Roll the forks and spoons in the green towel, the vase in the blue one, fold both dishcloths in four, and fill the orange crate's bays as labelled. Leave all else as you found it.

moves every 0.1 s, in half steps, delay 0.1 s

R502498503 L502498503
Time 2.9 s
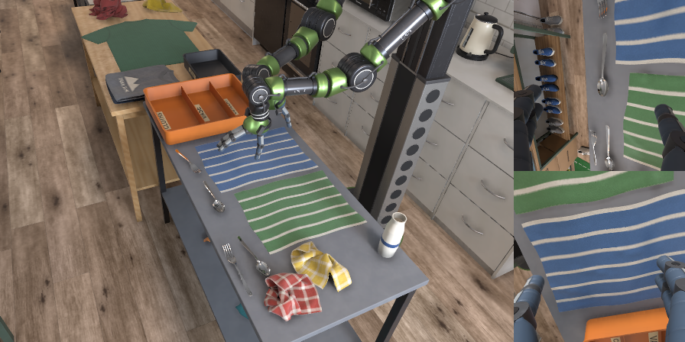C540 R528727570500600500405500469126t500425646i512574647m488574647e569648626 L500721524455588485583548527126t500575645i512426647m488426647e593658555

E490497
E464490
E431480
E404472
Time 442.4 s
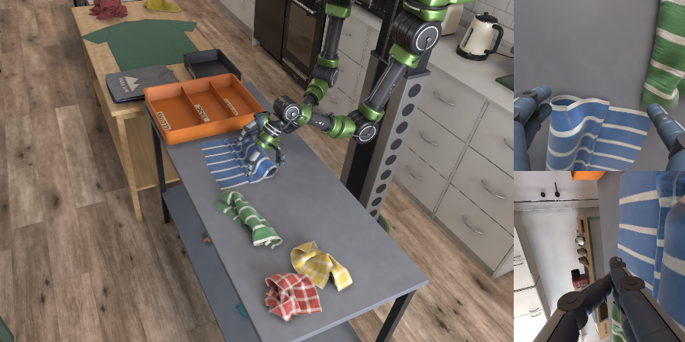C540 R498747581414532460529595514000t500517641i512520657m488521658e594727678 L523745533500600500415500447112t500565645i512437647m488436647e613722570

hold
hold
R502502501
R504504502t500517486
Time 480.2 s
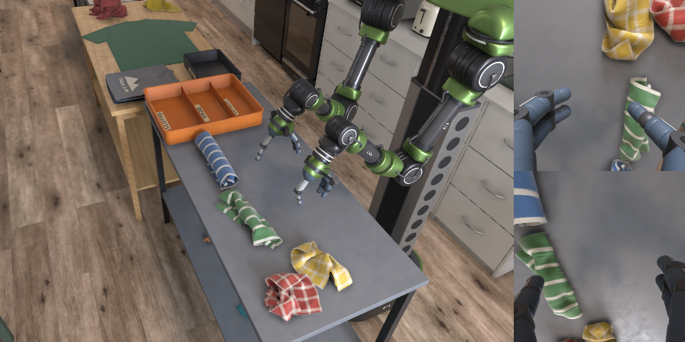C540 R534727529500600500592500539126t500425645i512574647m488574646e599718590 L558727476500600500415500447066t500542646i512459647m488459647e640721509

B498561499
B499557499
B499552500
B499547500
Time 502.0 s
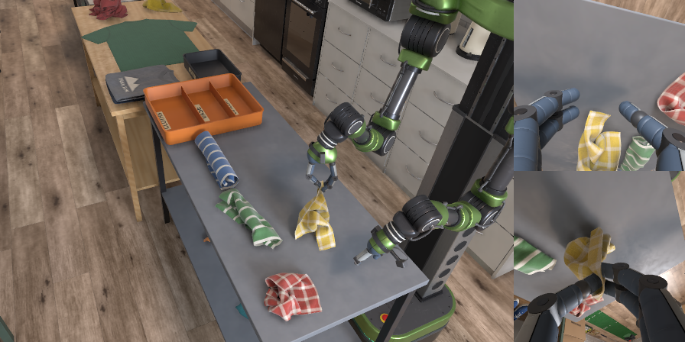C540 R566723488511596474599487493000t500497641i512504643m488506644e624720550 L595745436486595528415503448046t500532646i512469647m488469646e685726470

R526444529486464507500m500482491 L522506525517502510500
R526444529486464507500 L522506525517502510500
R526444531487464505500t500519488 L522508525519504511500
R526446529487466505500i500485492 L519506522517504510500
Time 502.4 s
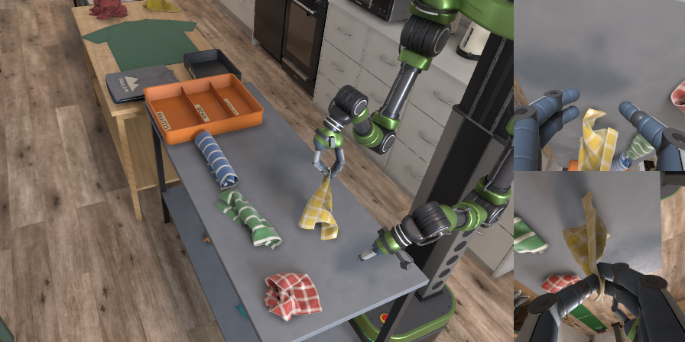C540 R570713493513594469598492517000t500497641i512504643m488506644e624721553 L599746440481590538414504450046t500532646i512469647m488469646e690727473

R517462521491476505500 L515504515513502506500
hold
hold
hold
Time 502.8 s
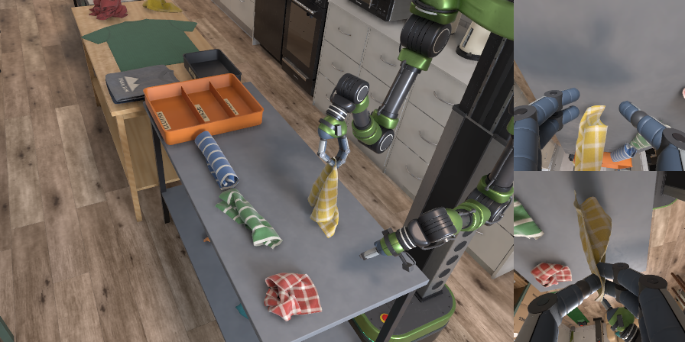C540 R573707496515593466595496530000t500497641i512504643m488506644e623721555 L601747443479587545413504451046t500532646i512469647m488469646e694727475

hold
R504500502
hold
hold
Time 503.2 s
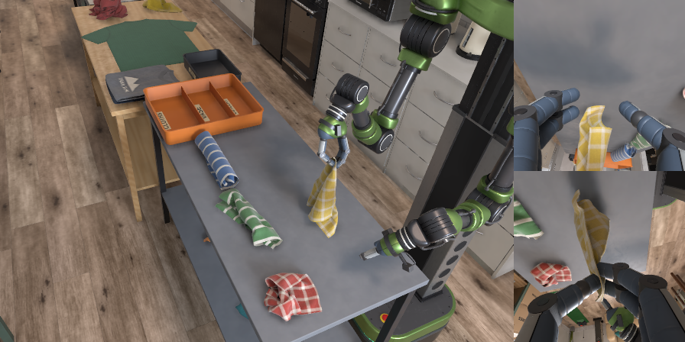C540 R573707496515593466595495530000t500497641i512504643m488506644e623721555 L601747443479587545413504451046t500532646i512469647m488469646e694727475

hold
hold
hold
hold
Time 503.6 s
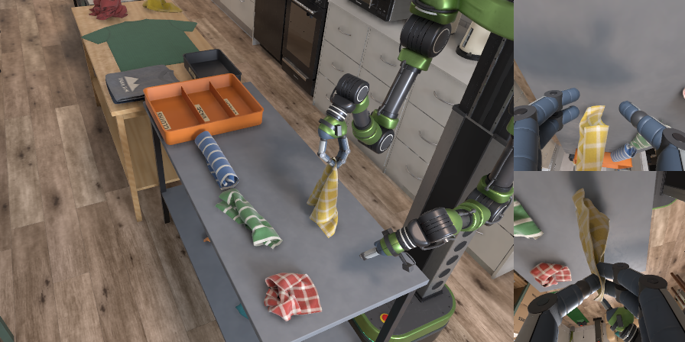C540 R573707496515593466595495530000t500497641i512504643m488506644e623721555 L601747443479587545413504451046t500532646i512469647m488469646e693727475

hold
hold
hold
hold
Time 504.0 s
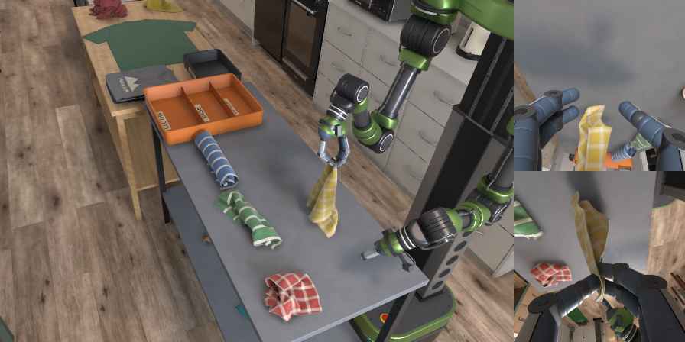C540 R573707496515593466595495530000t500497641i512504643m488506644e623721555 L601747443479587545413504451046t500532646i512469647m488469646e693727475

hold
hold
hold
hold
